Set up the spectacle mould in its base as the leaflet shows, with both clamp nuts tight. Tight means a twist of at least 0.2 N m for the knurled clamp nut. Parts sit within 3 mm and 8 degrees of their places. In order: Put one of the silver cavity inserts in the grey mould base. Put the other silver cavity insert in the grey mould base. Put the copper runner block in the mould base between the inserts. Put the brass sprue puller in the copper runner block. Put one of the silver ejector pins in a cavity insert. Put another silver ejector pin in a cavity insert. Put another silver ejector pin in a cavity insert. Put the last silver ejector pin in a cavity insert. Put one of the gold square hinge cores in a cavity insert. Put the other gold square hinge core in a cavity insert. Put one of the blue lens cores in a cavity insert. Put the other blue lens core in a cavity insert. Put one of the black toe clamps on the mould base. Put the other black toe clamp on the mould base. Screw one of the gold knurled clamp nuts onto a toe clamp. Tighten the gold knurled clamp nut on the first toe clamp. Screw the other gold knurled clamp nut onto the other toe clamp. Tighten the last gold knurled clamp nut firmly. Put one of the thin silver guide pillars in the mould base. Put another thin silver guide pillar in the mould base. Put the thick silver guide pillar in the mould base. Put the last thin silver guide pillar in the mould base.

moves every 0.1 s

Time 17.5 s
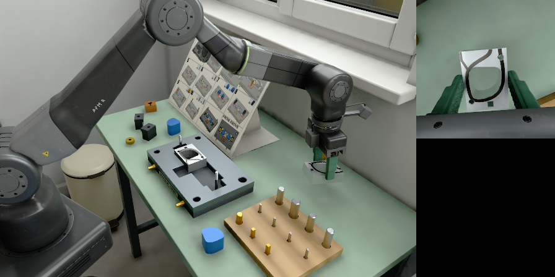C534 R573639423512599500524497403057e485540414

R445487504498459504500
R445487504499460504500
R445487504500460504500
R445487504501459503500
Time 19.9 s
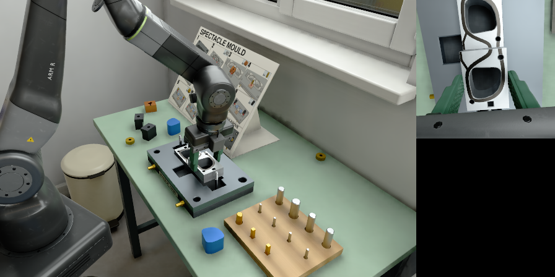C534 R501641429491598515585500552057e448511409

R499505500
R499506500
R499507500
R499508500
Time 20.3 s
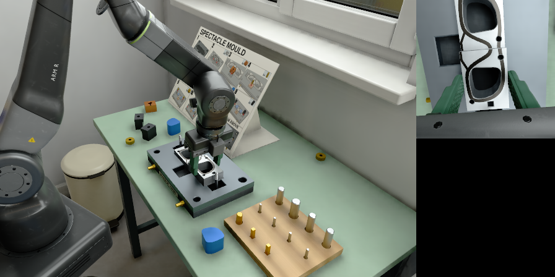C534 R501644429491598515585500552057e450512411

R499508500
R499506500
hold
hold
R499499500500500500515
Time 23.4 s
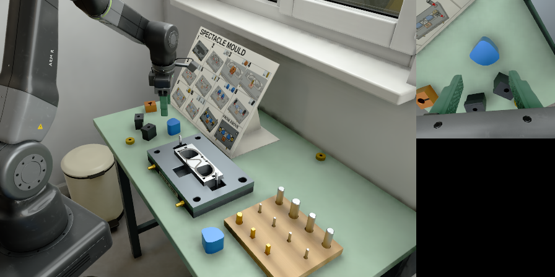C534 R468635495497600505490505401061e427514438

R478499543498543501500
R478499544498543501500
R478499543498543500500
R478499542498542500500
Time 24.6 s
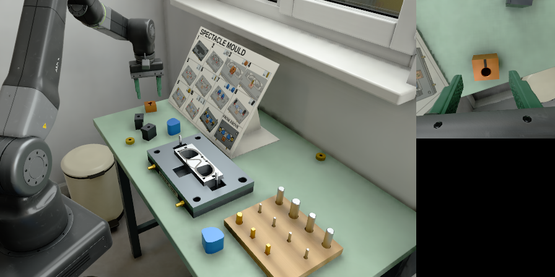C534 R450643531500600500404500473061e419530462

hold
hold
R501500498
R502500498
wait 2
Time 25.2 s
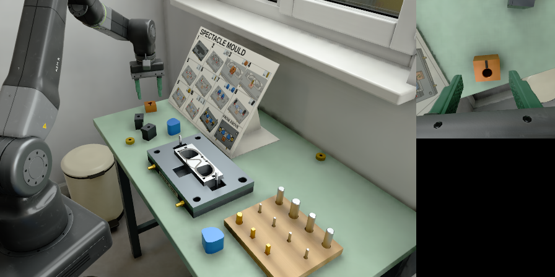C534 R451643531500600500404500473061e420530462

hold
R499504498
R499510498500501501500
R499516498
R500519498
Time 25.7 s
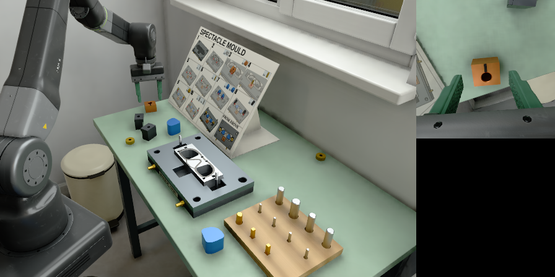C534 R451647530500600500403499474061e420532464

R500514499
R500508499
hold
hold
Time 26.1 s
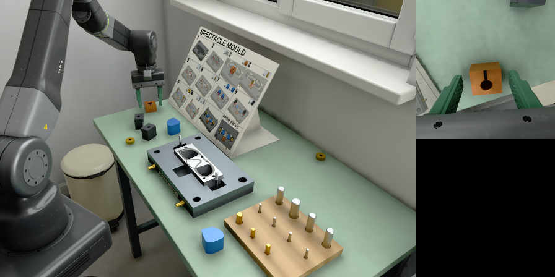C534 R451652530500600500403500474061e421534466

R500499499500500500460
R500499499500500500460
R500499499500500500460
hold
R500499499501500500460
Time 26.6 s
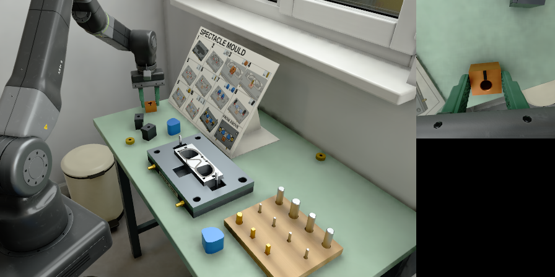C534 R450652530499600500403499474040e421534466

R500499499501500500490
R500499499500500500490
R500499499500500500490
hold
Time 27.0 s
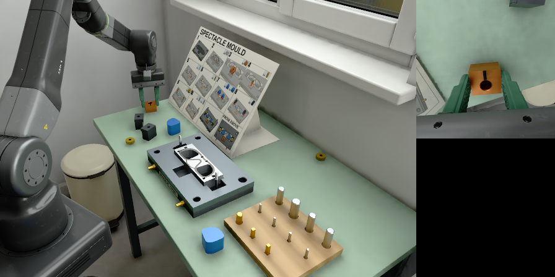C534 R451652530499600500403499474039e421534466

hold
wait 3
R500491499
R501482497500499499500
R505473487500493499500
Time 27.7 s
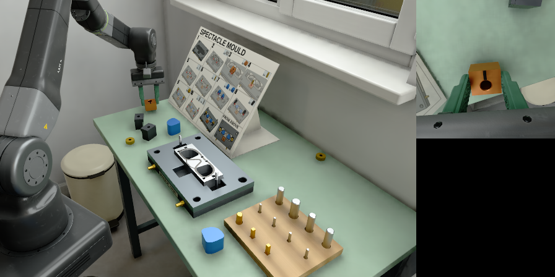C534 R451649530500600500404500473039e420532464

R509471474500486500500
R514476461500480501500
R516484452500475500500
R518489448500472500500
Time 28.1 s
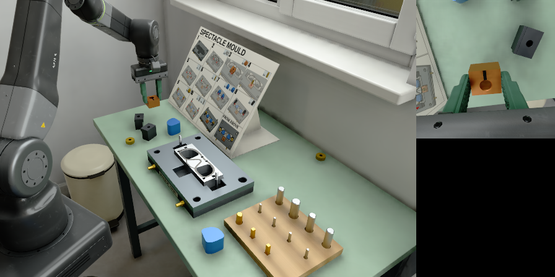C534 R456639515500600500415500448039e422522452

R518489447500472500500
R518489448500472500500
R518489448499472500500
R518489448499472500500
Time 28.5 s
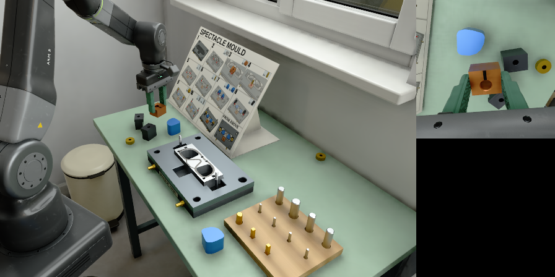C534 R463636496500600501439500421039e424513438

R518489447499473500500
R518489448500473500500
R518489448500472500500
R518489448500472499500
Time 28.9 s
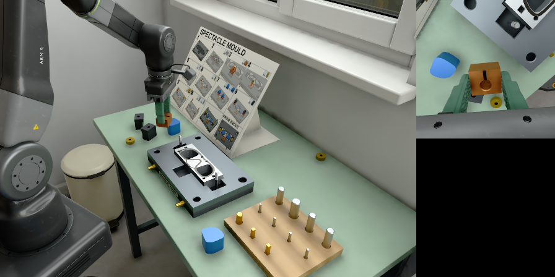C534 R471631471499600500481500402039e425507424

R518489448499472499500
R518490448499472500500
R518490448499472500500
R519489448500472500500
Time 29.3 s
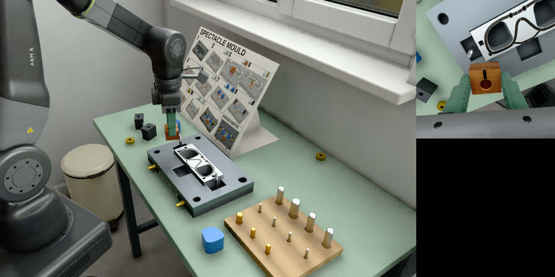C534 R479628449499600500522500402039e425504411

R518492450500473499500
R513510461499480499500
R509528476499487500500
R505531489499493500500
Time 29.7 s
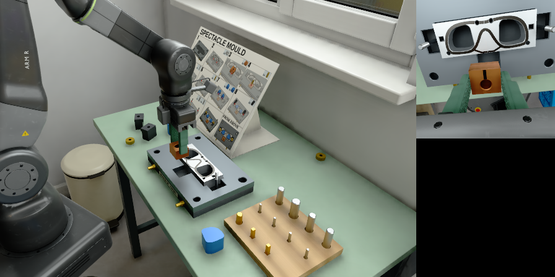C534 R485632432500600500550500414039e429504408

R502522497
R499510500
hold
R499499500
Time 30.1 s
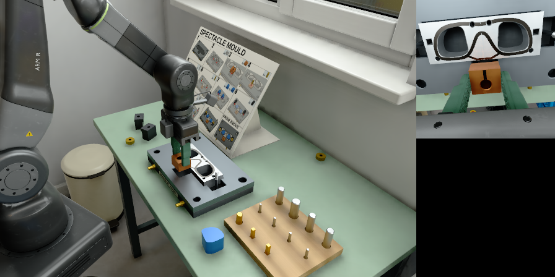C534 R485638432500600500552500415039e433506411

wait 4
R499499500
hold
hold
hold
R499501500
R500504500501500499500
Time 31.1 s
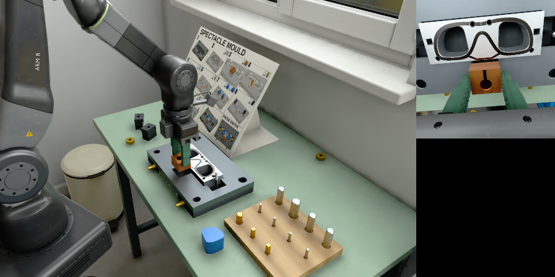C534 R485639432500600500552500415039e433506411

R500506500
R500506500
R500506500
R499506500
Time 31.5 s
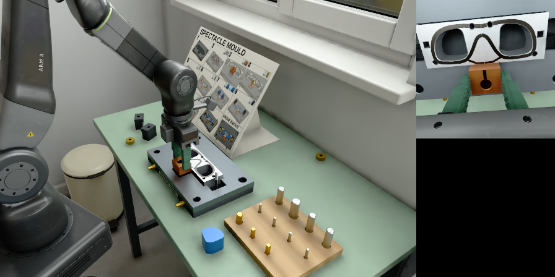C534 R486642432501600501552500415039e436507413

R499506500
R500506500
R500508500
R499509500
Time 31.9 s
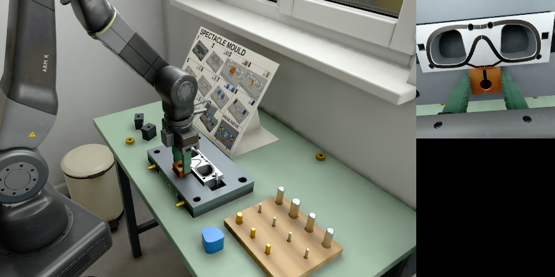C534 R486645432501600501552500415039e438508415

R499505500
hold
hold
R499502499500500500514
R499502499500500500508
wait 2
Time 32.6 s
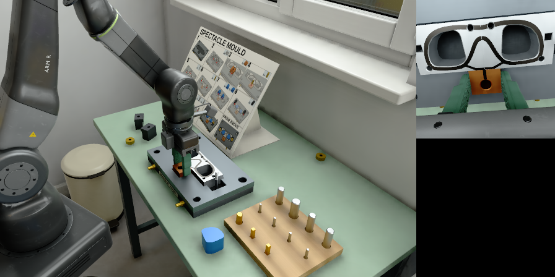C534 R486646432501600501552500415039e439509416

hold
hold
hold
hold
R499492500
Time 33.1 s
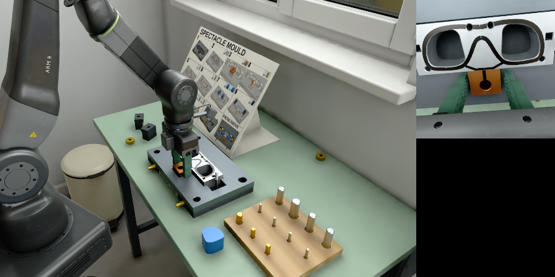C534 R485647432501600500552500415047e440509416

R500484499
R503475496
R508470490500500500480
R518476477
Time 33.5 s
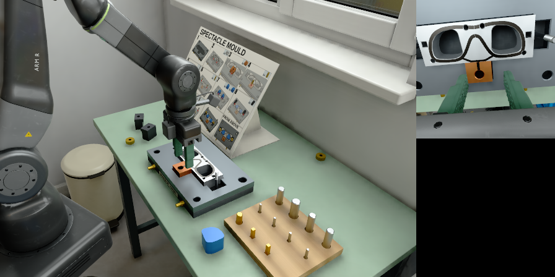C534 R488636429501600501552500415047e434506410

R528487466
R533494461
R534495460
R533495459499500500500
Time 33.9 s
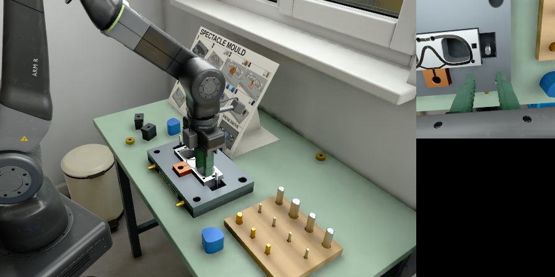C534 R502633412500600501552501415027e439506404

R533494459
R533494460
R533496461
R528505466499500500500
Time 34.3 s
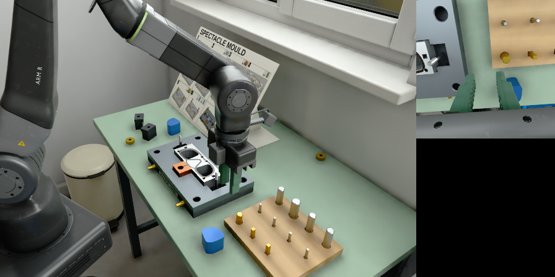C534 R516631396500600501552501415027e447509398

R522513473
R512517485
R504516495
R499510500
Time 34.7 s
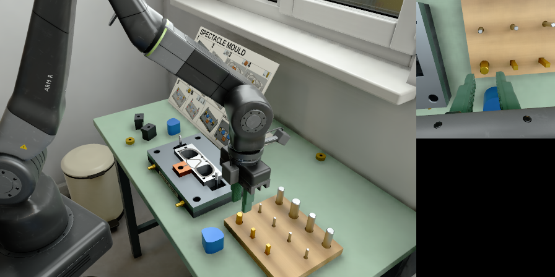C534 R521638390500600500552500415027e456513396

hold
hold
hold
R499504501
R499510501
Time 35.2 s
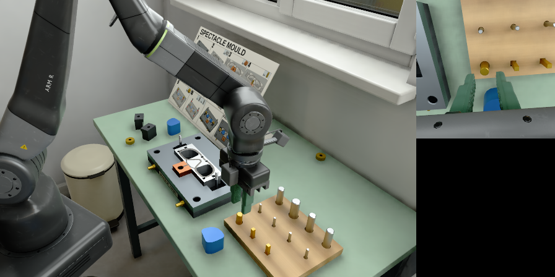C534 R521639390500600500552500415027e457513397

R499517501
R499519500
R499515500
R498508500
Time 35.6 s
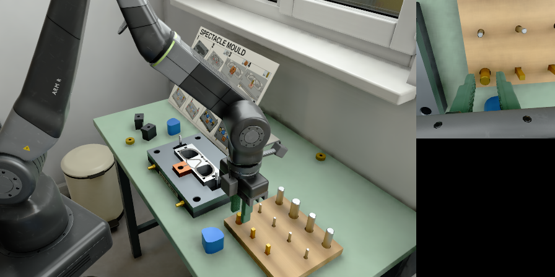C534 R521646390500600500552500415027e462516397

R498503500
hold
hold
R500499500500500500472
hold
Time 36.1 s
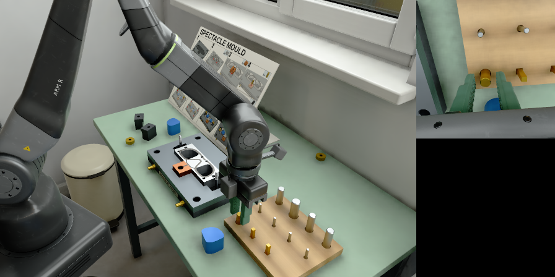C534 R521647390500600500552500415027e462517398

hold
hold
hold
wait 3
R499492500
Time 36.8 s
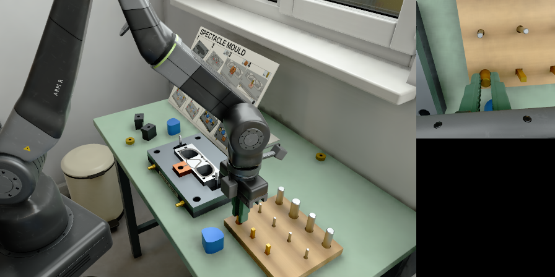C534 R521647390500600500552500415013e463517398

R498484501
R497473502
R494468506
R482472518
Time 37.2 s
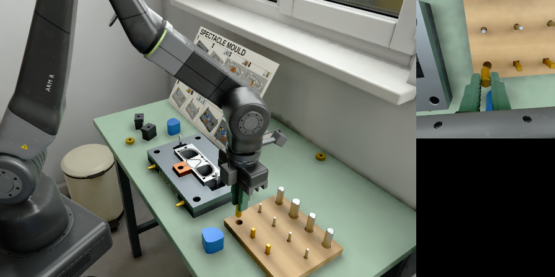C534 R520639391500600500552500415013e455512397

R470482531
R463489538
R462491539
R462491539
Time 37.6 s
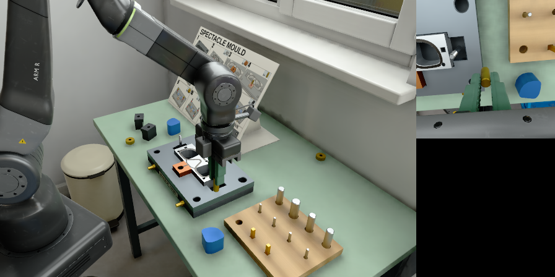C534 R506632406500600499552499415013e441507401

R463491540
R463491540
R463493539
R467501534
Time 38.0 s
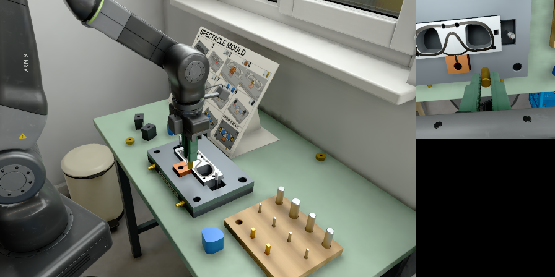C534 R490628423500600499552499415013e428503404

R474511527
R485517516
R495517506
R499511500
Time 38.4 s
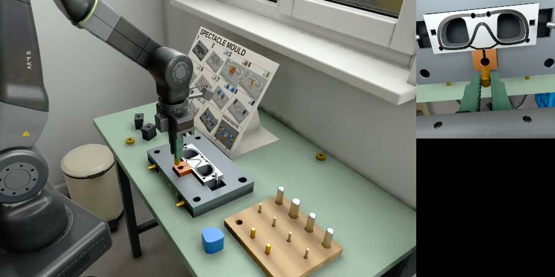C534 R483634431500600500552500415013e429504408

hold
hold
R500499500
hold
R502501502
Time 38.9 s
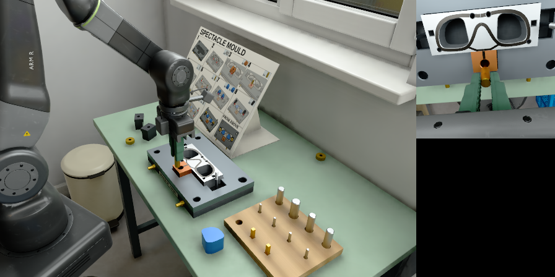C534 R483635430500600500552500415013e430504408

R504503503500500499500
R504504502
R502503501500500499500
R500504500500500499500
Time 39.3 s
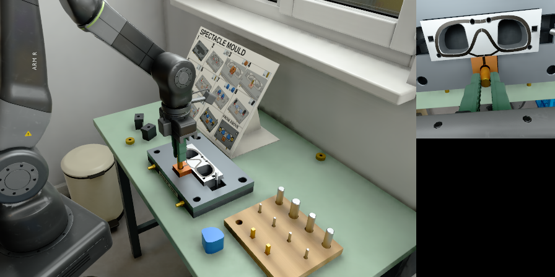C534 R485636431501600500552500415013e431505410

R499506500
R500511500
R500514500
R500513500
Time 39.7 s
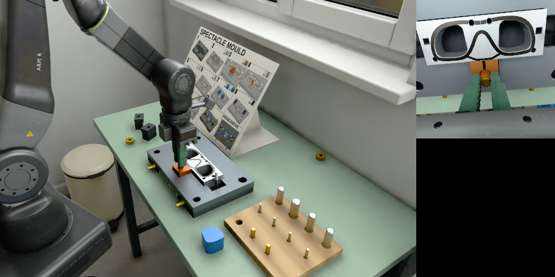C534 R485641431501600500552499415013e435507413

R499510500
R499506499
hold
hold
